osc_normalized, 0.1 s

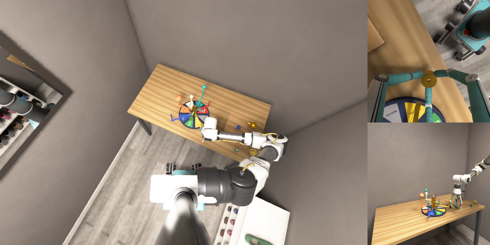R 373 -166 826, 0 0 -100, -12 99 0, 27, tips 0 -19 198, 17 9 199, -18 10 200. Base. Camera 31 -7 2026, 36 1 -93, 1 -100 0

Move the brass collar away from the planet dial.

[-0.045, -0.111, -0.073, 0.000, 0.000, 0.000, 0.87, 0.000, 0.006, -0.006, -0.014, -0.006, -0.006, 0.012, -0.007, -0.006, 0.000, 0.000, 0.000]
